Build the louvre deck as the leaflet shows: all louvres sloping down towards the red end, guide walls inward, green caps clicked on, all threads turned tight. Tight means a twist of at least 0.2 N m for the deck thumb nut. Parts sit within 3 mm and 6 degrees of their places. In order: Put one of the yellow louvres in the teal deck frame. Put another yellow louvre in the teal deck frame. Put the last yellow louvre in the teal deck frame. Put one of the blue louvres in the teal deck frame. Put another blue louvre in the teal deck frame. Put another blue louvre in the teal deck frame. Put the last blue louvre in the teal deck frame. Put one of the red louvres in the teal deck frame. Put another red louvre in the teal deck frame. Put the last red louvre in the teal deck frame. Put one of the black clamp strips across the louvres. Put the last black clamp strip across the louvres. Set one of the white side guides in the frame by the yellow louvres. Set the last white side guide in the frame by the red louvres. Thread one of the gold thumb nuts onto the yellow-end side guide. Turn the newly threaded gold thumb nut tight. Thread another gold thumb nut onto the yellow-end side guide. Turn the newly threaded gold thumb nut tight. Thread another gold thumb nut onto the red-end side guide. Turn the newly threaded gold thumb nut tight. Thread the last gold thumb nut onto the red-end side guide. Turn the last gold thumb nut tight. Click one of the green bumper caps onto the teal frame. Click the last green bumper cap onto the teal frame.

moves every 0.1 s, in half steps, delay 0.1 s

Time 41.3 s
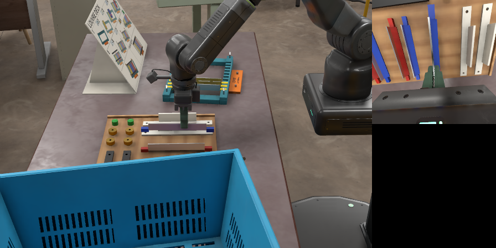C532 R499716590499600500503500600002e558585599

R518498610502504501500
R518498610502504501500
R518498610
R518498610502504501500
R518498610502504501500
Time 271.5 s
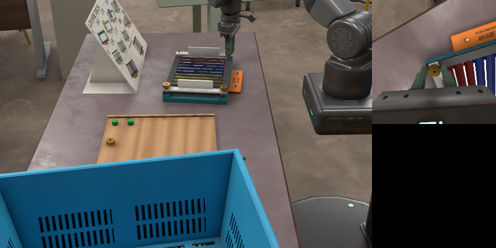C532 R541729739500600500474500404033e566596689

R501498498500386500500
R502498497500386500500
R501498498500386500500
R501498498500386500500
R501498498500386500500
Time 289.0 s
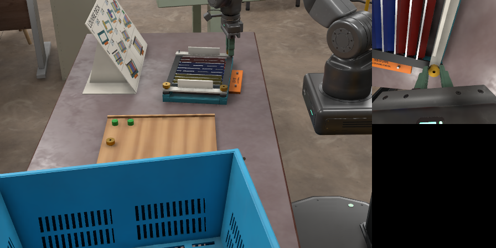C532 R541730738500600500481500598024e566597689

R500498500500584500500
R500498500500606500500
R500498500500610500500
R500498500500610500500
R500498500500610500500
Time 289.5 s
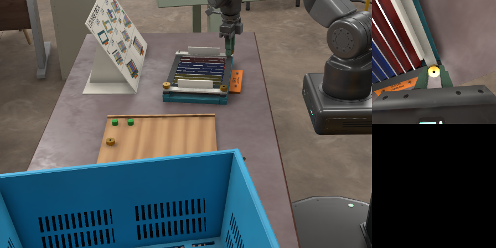C532 R541730738500600500549500587024e566597689

R500498500500610500500
R500498500502610501500
R500498500502610501500
R500498500500610500500
R500498500500608500500
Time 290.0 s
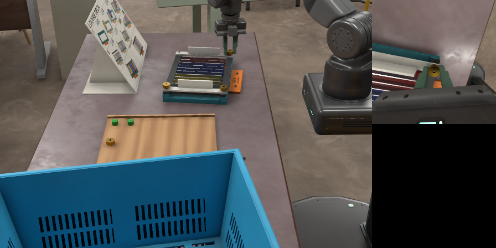C532 R541730738500600500600500507024e566597689

R500498500500608500500
R500498500500608500500
R500498500500608500500
R500498500500610500500
R500498500500610500500
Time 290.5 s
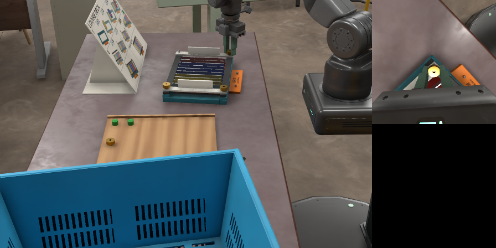C532 R541730738500600499561500421024e566597689

R500498500500610500500
R500500500500604500500
R502500501500568500500
hold
hold
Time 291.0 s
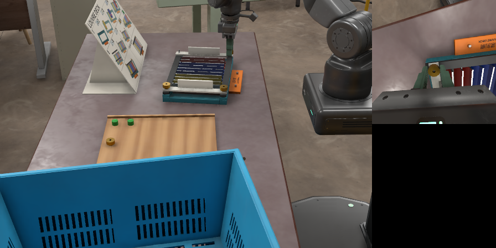C532 R541730738500600499479499402027e566597689

hold
R500498500503502500512
hold
hold
hold
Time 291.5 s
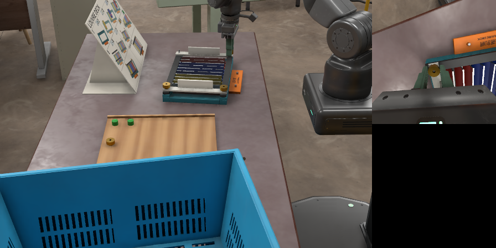C532 R541730738500600500476500403026e566597689

hold
hold
R502484497500498500500
R502460497500496500500
R492442484500484500500
R474440458500466500500
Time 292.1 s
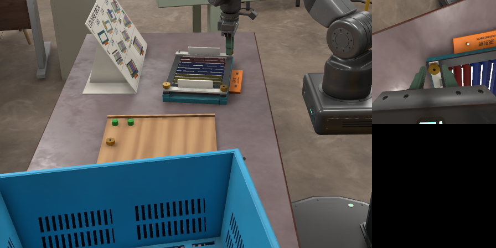C532 R541726738500600500477500403038e567595687

R455456433500452500500
R444476417500446500500
R441490412500444500500
R439496411499444502500
R440498409499446502500
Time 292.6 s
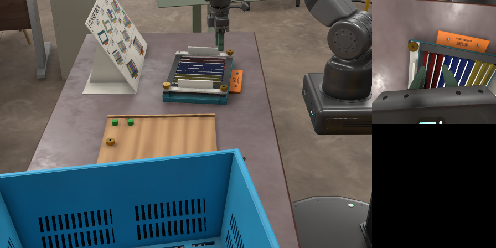C532 R529717722500600500519500402038e565587673

R437498410500446500500
R439498408500446500500
R440500409500446500500
R440500409499444502500
R439498411497444500500
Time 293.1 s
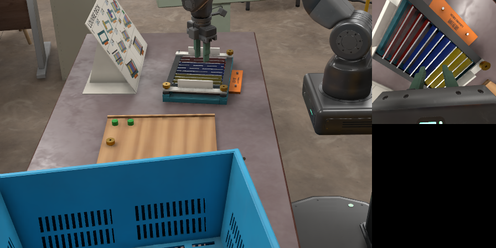C532 R512717698500600501564500423038e557587659

R439498411498446499500
R437498410500446500500
R437498410499446502500
R439498411499446502500
R439498411500444500500
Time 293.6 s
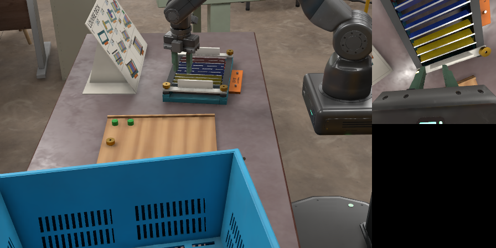C532 R495717674500600500594500465038e550589645

R439498411500444500500
R439498411499446502500
R439500411499446502500
R439498411500446500500
R439498411500446500500
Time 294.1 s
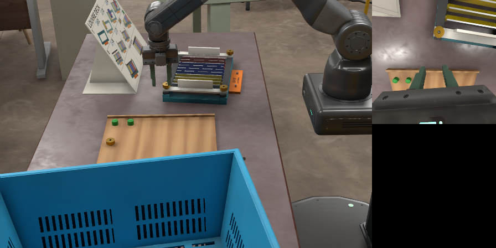C532 R478717650500600500599500515038e543594632

R439498411499444502500
R441500412499444502500
R441498412500446500500
R439498411500446500500
R439500413499446502500
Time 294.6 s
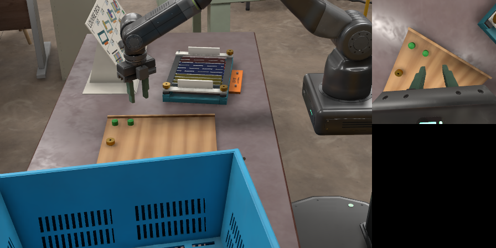C532 R462717627500600501579499562038e536603619

R443504416499448502500
R448512425500454500500
R456524435500460500500
R467538451497472500500
R478552466
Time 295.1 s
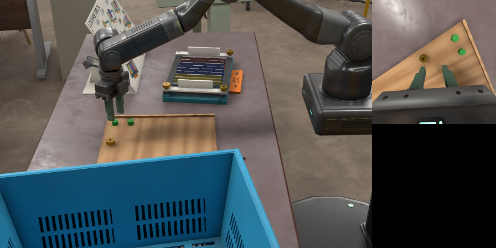C532 R447720605500600501544499590038e529618607

R487554481499498502500
R494548491
R500530497
R502512501500500500500
hold
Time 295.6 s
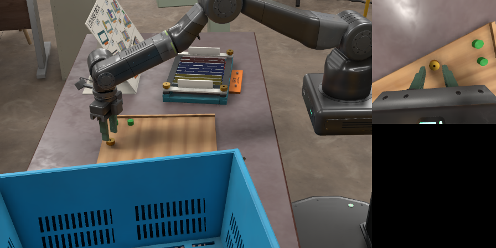C532 R443732600500600500539500592038e525629604

R502498501
hold
hold
hold
R502498504
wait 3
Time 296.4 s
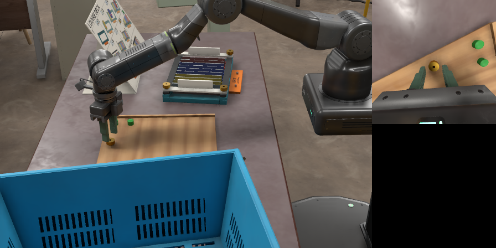C532 R443733600500600500539500592038e525630604

R502510501
R500524500
R500528500
R502522501
R503512502
hold
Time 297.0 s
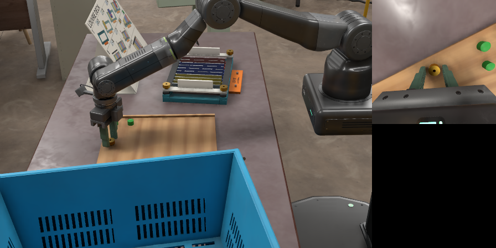C532 R443737600500600500539500592038e523633604

hold
R503498500500500500462
hold
R502498501
hold
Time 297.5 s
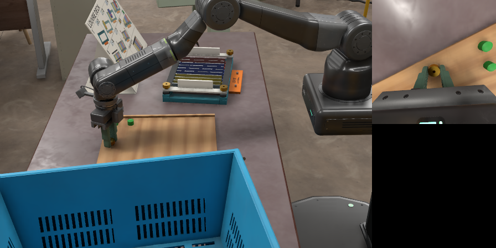C532 R443739600500600500539500592024e523634604

hold
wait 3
R502472501
R502444501500496500500
R505422511500480500500
R509418524500462500500
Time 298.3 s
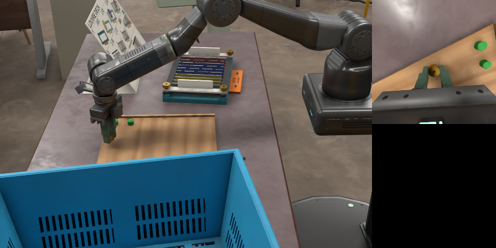C532 R443733600500600500538500593024e524630604

R519426551500454500500
R527442574500450500500
R533466594500448500500
R536486600500446500500
R538496604500446500500
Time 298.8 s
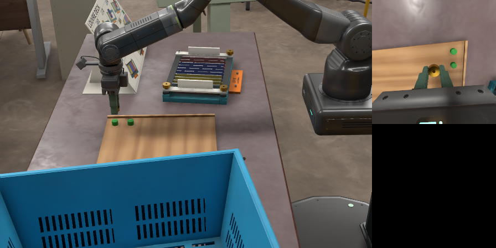C532 R448717615500600500497500600024e530614613

R538498604500446500500
R539498606500446500500
R536498606500446500500
R536498606503444500500
R538498604503444500500
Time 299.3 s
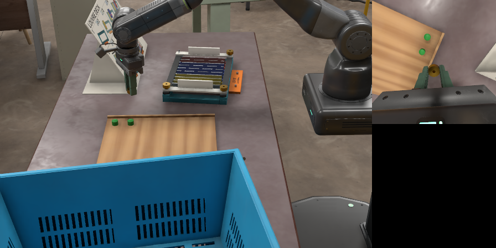C532 R458717643500600499450501587024e533606628

R539498603500446500500
R538498604500446500500
R538498604502444501500
R538498604502444501500
R538498604500446500500
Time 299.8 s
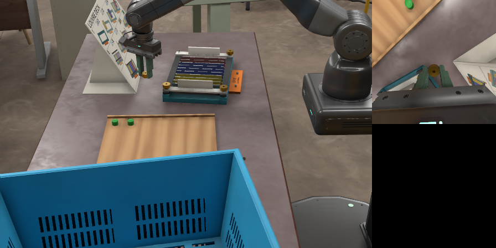C532 R467717671500600500414500551024e537603643

R536498603501446498500
R536498603501446498500
R539498603500446500500
R539498603502444501500
R536498603502444501500
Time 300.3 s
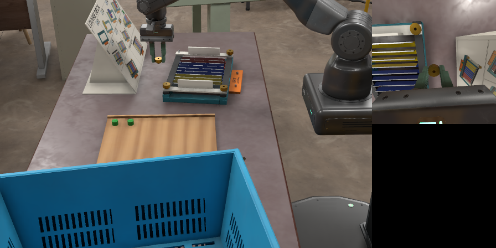C532 R477717699500600499400500504024e540604659

R536498603500446500500
R537498602500446500500
R537498599502446501500
R535500595502450501500
R531504582500456500500
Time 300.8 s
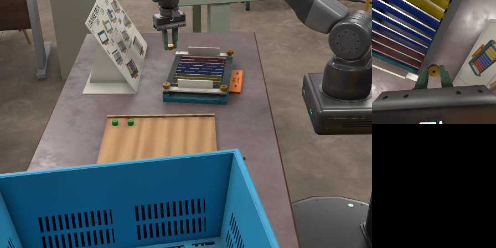C532 R486717727500600500411500455024e545608674

R525510568500464500500
R519516549503478500500
R514522535
R509528519
R506530509
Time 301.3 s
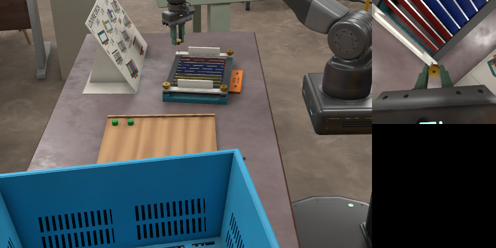C532 R492721744500600500426500433024e546615684

R502518501
R501506498
hold
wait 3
R502496497
hold
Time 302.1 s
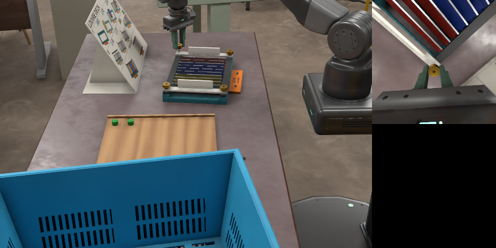C532 R493725745500600500425500433024e545618686

hold
hold
R500504497
R500512497
R501516498
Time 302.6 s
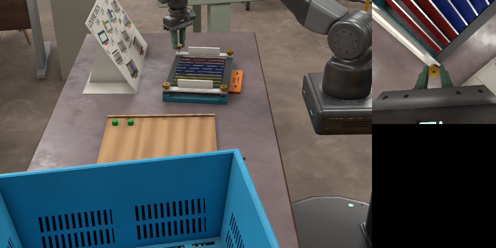C532 R492726745500600500425500433024e545618686

R503514500
R502508497
R502502497
hold
hold
R502498497500546500500
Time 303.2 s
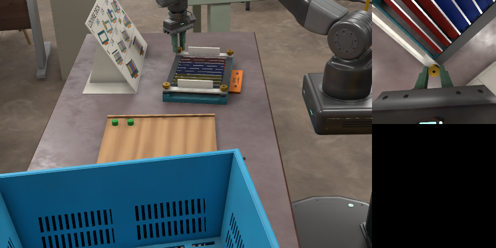C532 R492729745500600500425500433024e545620686

R502498497499594502500
R502500497499614502500
R502500497500614500500
R500500497500614500500
R500500497499616502500
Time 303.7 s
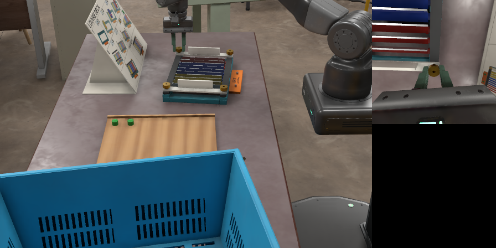C532 R493729745500600500401500511024e545620686

R500500497500616500500
R500500497500614500500
R500500497500614500500
R500500497500616500500
R500500497502616501500
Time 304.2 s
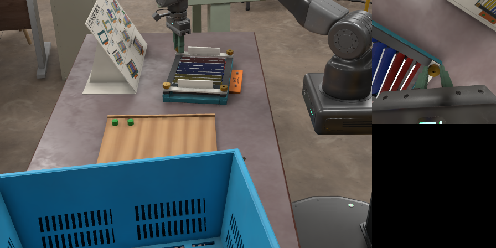C532 R493729745501600500461500592024e544620686

R500500497502614501500
R500500497500614500500
R500500497502614501500
R500500497502614501500
R501500498500614500500
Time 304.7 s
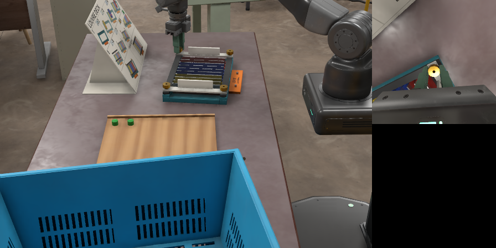C532 R493729745501600500551500586024e544620686

R501500498500614500500
R500500500502616501500
R501500498502616501500
R501500498500614500500
R501500498500614500500
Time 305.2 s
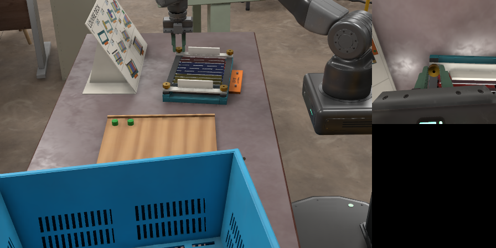C532 R493729745500600500599500488024e544620686

R501500498502614501500
R501500498500614500500
R501500498500614500500
R501500498500614500500
R501500498500614500500
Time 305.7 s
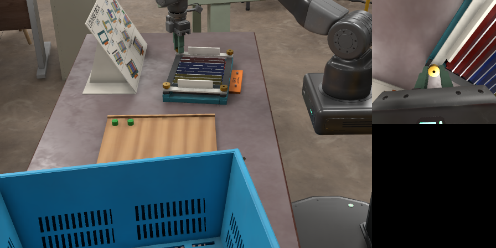C532 R492729745500600500540500408024e544620687

R501500498500616500500
R501500498500608500500
R501500498500568500500
hold
R502500497500504500500
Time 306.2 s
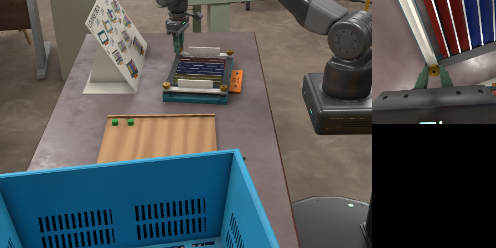C532 R492729745500600500459500409024e545620687

hold
hold
R502500497500498500510
R502500497500498500509
hold
hold
